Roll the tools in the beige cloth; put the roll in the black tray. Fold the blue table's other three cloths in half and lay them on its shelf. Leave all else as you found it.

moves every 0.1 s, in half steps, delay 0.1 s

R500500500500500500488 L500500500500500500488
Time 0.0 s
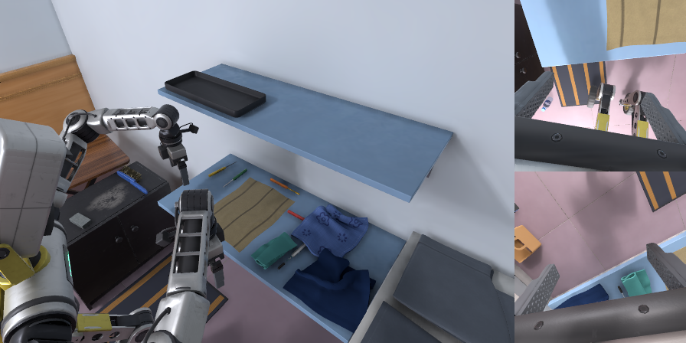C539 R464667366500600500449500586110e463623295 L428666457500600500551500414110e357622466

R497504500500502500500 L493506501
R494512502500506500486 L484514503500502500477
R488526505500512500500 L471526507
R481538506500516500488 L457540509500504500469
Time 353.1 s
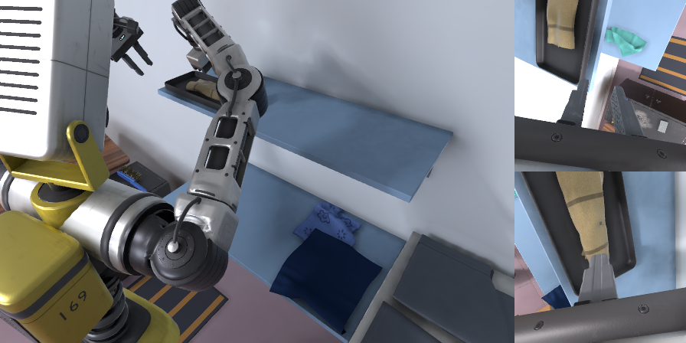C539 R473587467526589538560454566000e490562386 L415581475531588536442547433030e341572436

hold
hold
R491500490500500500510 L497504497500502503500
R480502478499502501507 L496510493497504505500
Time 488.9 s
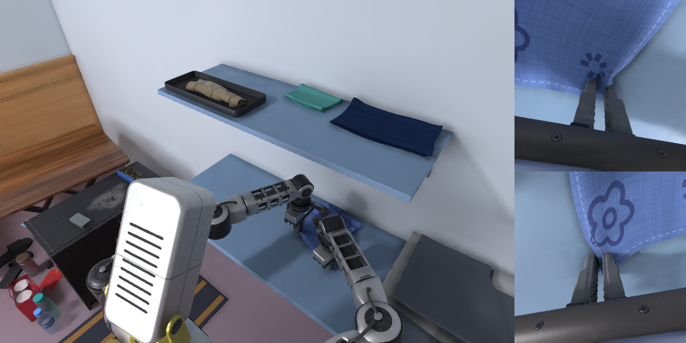C539 R552718399513599510579484559009e554657322 L529718436501600501434502425012e464666403

hold
L499508499499500501495
L499506499
hold
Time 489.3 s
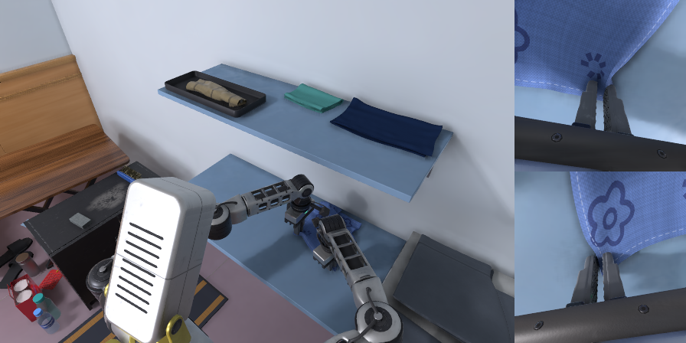C539 R552718399513599510579484559009e554657322 L529718436501600501434501425010e465666403

hold
L499506499500500500495
hold
L499508499
hold
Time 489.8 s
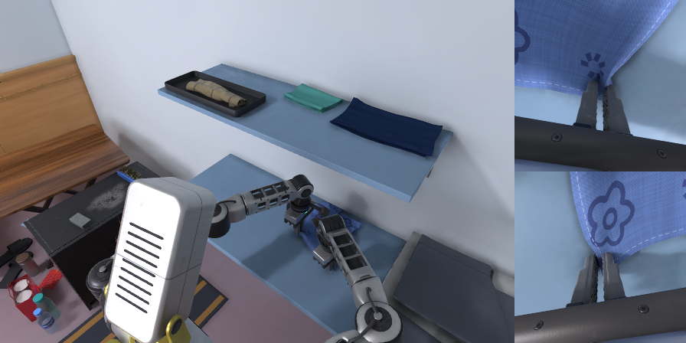C539 R552718399513599510579484559009e554657322 L529718435501600501434502425009e463665404

L499506499
hold
hold
hold
R500502500 L497504497
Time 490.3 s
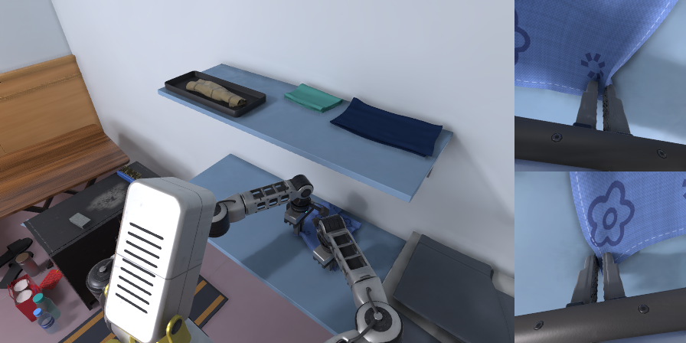C539 R552718399513599510579484559009e554657322 L529718435501600501434502425009e463665405

R499498499 L496498496
R497492497497498500500 L495494494500500500500
R497490497 L493492493501500499500
R495490494499498501495 L488490487503500497500
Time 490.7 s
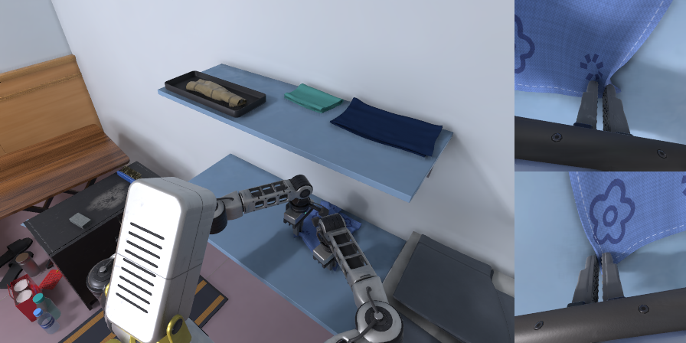C539 R552717399513599509579485560007e554657322 L528717434501600502434502425009e461665407

R492490488499494501500 L483490481503500497500
R490490485499492501500 L477490475503500497500
R488490484500492503500 L475490472
R487490485498492504500 L472492471501500499500
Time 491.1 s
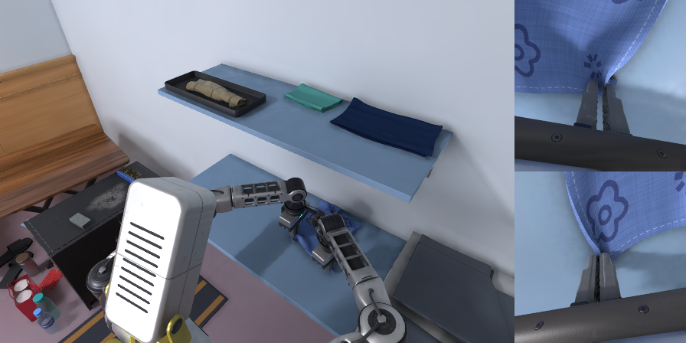C539 R550715396511599509576486563003e554656321 L524715430504600505434506425008e452663416

R487492485497492503500 L475494474501500499500
R489496488499494501500 L481496482501500499500
R495498491499496501500 L488498487
L493500493
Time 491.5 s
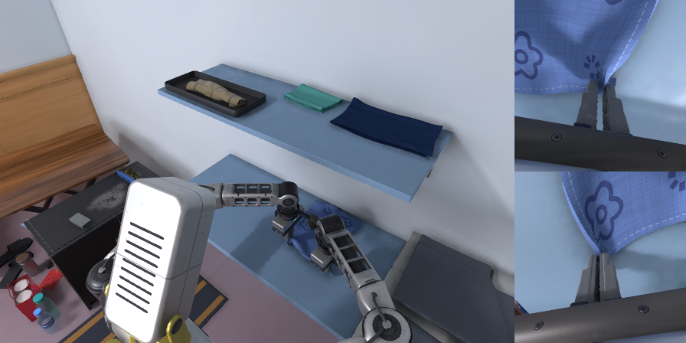C539 R548713393509599508573488567003e556655318 L519713425505600506434508425008e445662421

hold
R500500500
hold
L499500499
R495500497500498500500 L493500495
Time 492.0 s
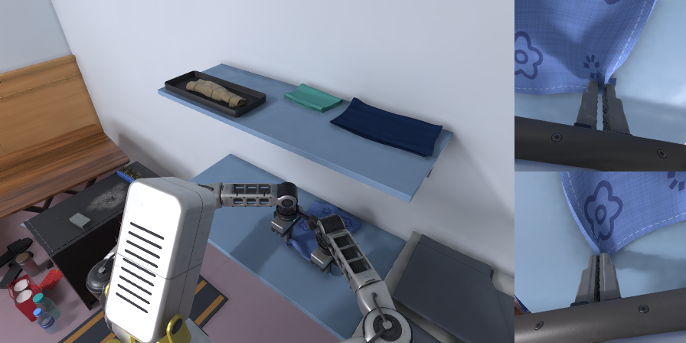C539 R547713393508599507573489567003e556655318 L519713424505600506434508425008e444662421

R488500492499496501500 L485500492e488492508
R478500487496492504500 L473500484499500501500
R470502481494490505500 L462500478497500503500
R465502478494490505500 L458500473496500501500
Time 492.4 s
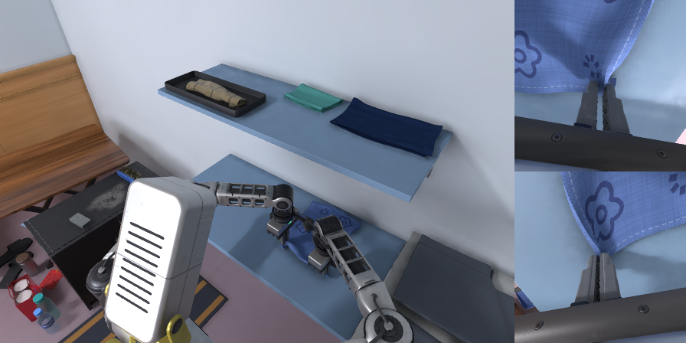C539 R544713391506600506570491571003e556655317 L514713421504600506434507425008e441661423

R463500476495492507500 L456500472496500501500
R466500477497494505500 L459500472496500504500
R470502475497496503500 L465500472
R472502474497498503500 L468502472497500503500
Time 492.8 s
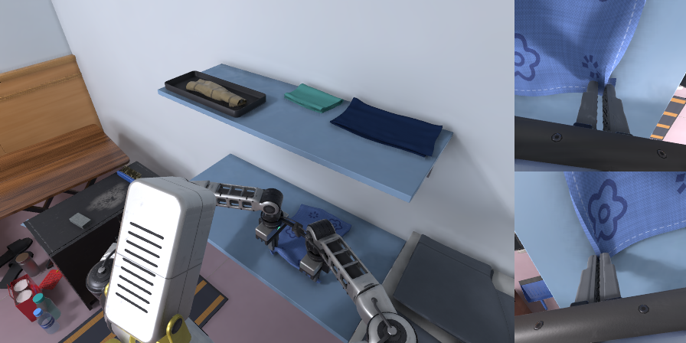C539 R536713385503600503566496575003e557655315 L505713415503600503434504425008e433661427

R472502474497498503500 L469502474497500503500e481492506
R472504474497498503500 L469502474497500503500
R472504474497500503500 L472502474497500503500
R476504476 L476506476497500503500
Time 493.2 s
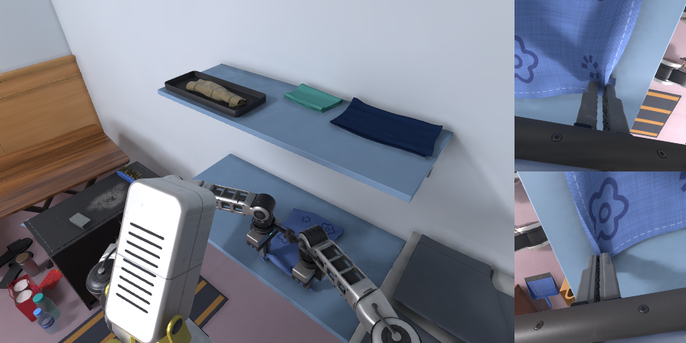C539 R530714380501600501566499575003e558655313 L498714409501600501434502425008e429660428

R479504479499500501500 L479506479
R480506480 L480508480
R484510482e502496493 L483510481
R490510485 L487510485
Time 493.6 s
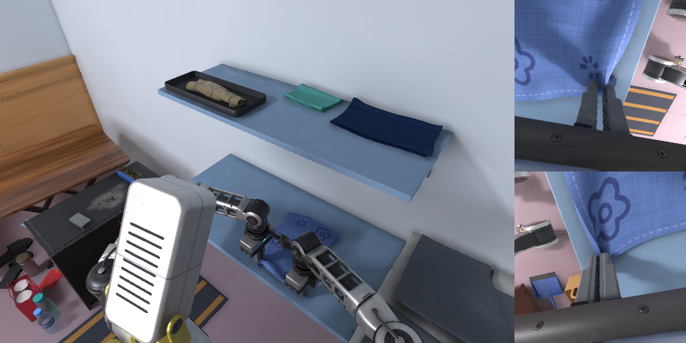C539 R525715375500600501566499575003e558655311 L494715404501600500434501425008e426661429

R491508490 L492508491
L496504496
hold
hold
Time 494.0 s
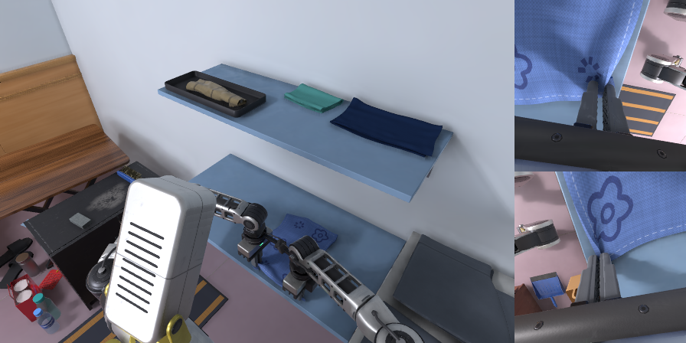C539 R524716373500600501566499575003e559654310 L492716403500600500434500425009e425661430

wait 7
R499502499499500501510 L500500500499500501510
R499500499497500500525 L499498501499500501520
hold
R501494501500500500500 L500494500
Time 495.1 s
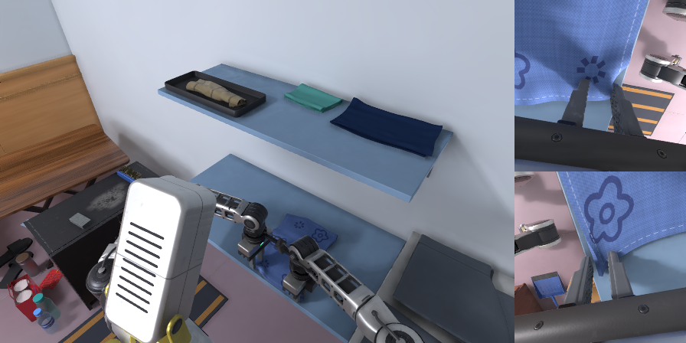C539 R523716373500600500566500575028e559655310 L492716403500600499434499425028e425661430

R503482503500500500503 L501482504
R504470507500500500504 L502470509500500500504
R505464514 L505464514
R510464520 L509464519
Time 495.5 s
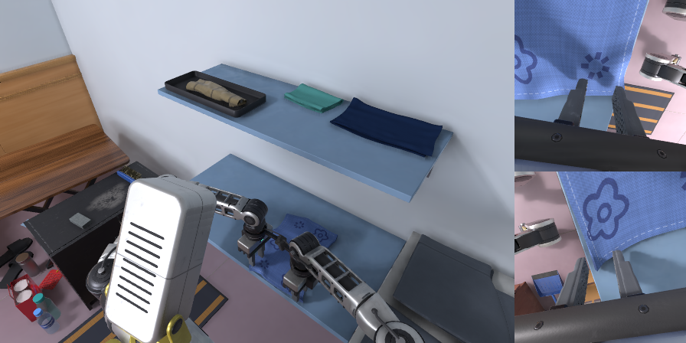C539 R524713374500600500566500575032e558653311 L492712404500600499434500425033e425660430

R515468532 L514468531
R518472545 L516474539
R522478552 L520478547
R525484555 L522482550
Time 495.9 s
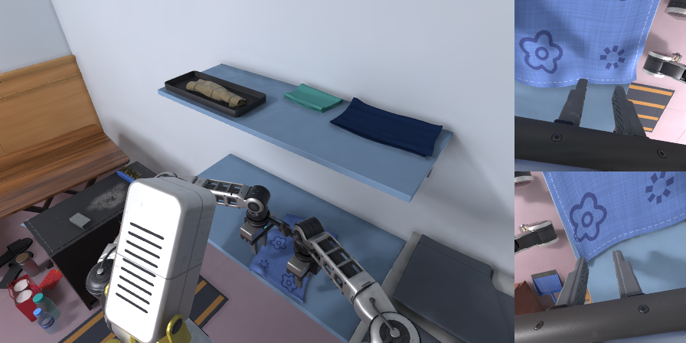C539 R527705381500600499566500575032e556651315 L495705410500600499434499425033e426657429

R526492554 L523490547
R525500550 L521500542e516494494
R527508546 L522510540
R528514544 L523514538
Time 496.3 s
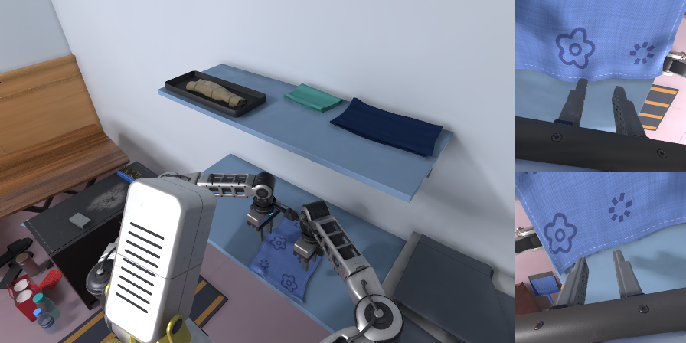C539 R533703393500600499566501575032e552651324 L500703420499600499434499425033e429656428

R523516535 L518516532
R516514524 L513512521
R508506512 L506508510
hold
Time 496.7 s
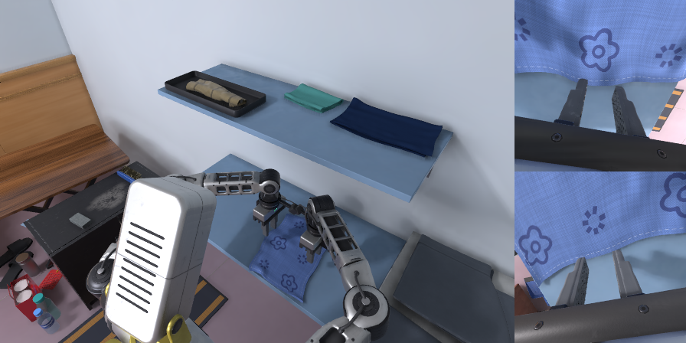C539 R537706400500600499566501575032e548654330 L504706427500600499434499425033e432658427

R501500501
hold
hold
hold
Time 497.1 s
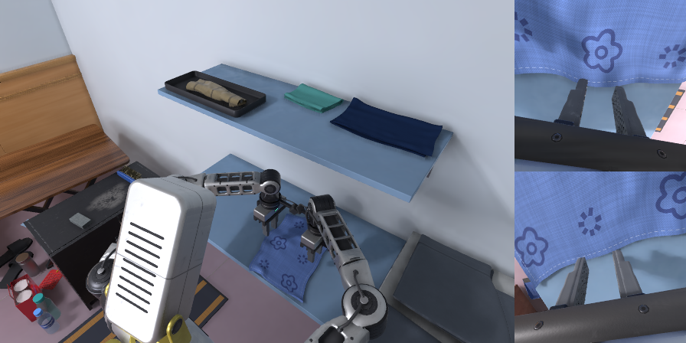C539 R538707401500600500566500575032e548654330 L504706428500600499434499425033e432658427

hold
hold
L499498499
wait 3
R500512503500492500500 L500512500501492499500
R502524506500484500500 L497526500501484499500
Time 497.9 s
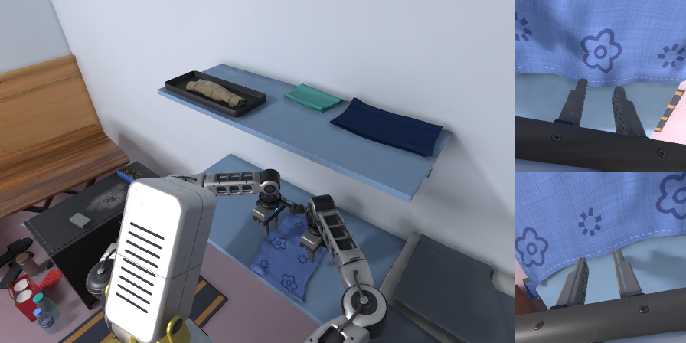C539 R538707401500600500565500576032e548654330 L504706427500600500435500424033e432658427

R504532507500482500500 L496534498500482500500
R504534507501486501500 L497536497500486500500
R501530504501492501500 L499532499500492500500
R501524501 L500524500
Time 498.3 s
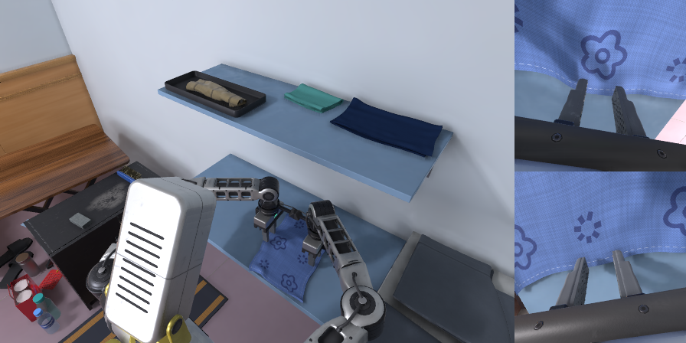C539 R539714403499600500556501583032e548657331 L503714427500600500444500417033e431661428

R501516501 L499516499
R501512501 L499512499
L500506500
R500502500
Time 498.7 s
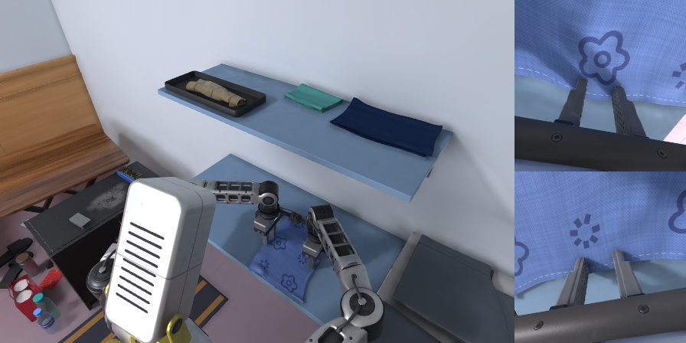C539 R539717403499600500556500583032e548659331 L503717427500600500444500417033e431663428

hold
L500500500
hold
R500502500 L500502500
R500504500 L500504500
R500504500
R500504500 L500504500
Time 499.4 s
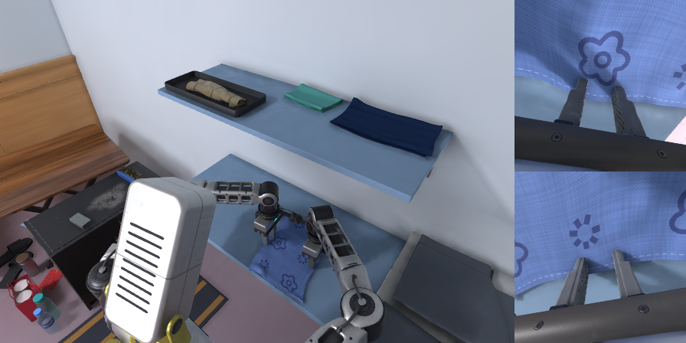C539 R539718403499600500556500583032e548660331 L503718427500600500444500417032e431664428

hold
R500506500500500500494 L500504500500500500493
L500506500
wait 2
R500506500499500499495 L500508500500500500495
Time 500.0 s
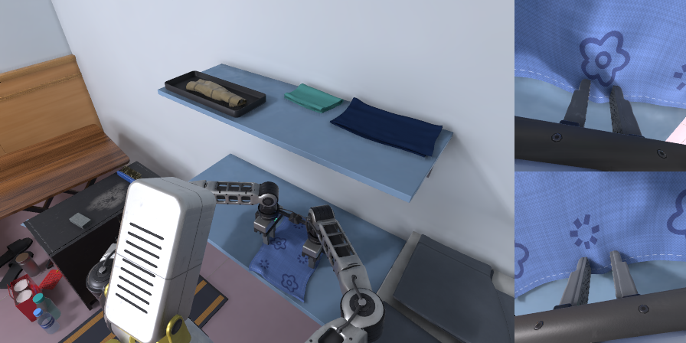C539 R539718403500600501556500583026e548660331 L503718427501600500444501417026e431664428

hold
hold
hold
R500506500499500501494 L499508501500500503494
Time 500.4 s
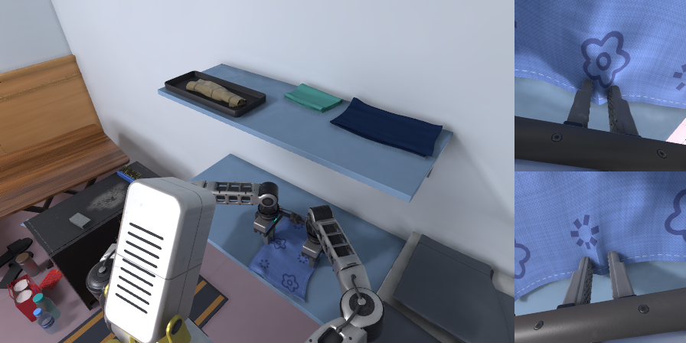C539 R539718403500600500556500583021e548660331 L503718427501600501444501417021e431664428

L499506501
R500506500500498500495 L500506500500500500495
hold
R500508500500500500497 L500506500499500501497
